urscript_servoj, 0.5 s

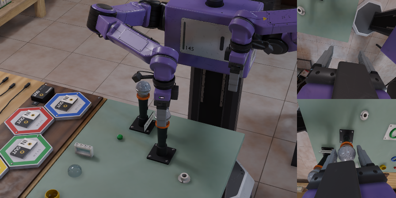R joints 109 20 80 87 -38 -106 -5, 502 -23 170, 0 0 -100, 97 25 0, 64. L joints 154 55 58 138 -19 -100 13, 301 160 232, 0 -1 -100, -100 -4 0, 80. Torso joints 663. Camera 1642 399 1118, -75 -31 -59, -39 92 0
servoj([1.8994, 0.3456, 1.3944, 1.5260, -0.6707, -1.8474, -0.0916]) # right
rq_move(81) # right
servoj([2.6964, 0.9519, 1.0122, 2.4024, -0.3287, -1.7374, 0.2222]) # left
rq_move(37) # left
set_torso([0.663])

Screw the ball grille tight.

servoj([1.6947, 0.3526, 1.6438, 1.5208, -0.7424, -2.0956, -1.1908]) # right
servoj([2.6971, 0.9515, 1.0124, 2.4019, -0.3276, -1.7381, 0.2224]) # left
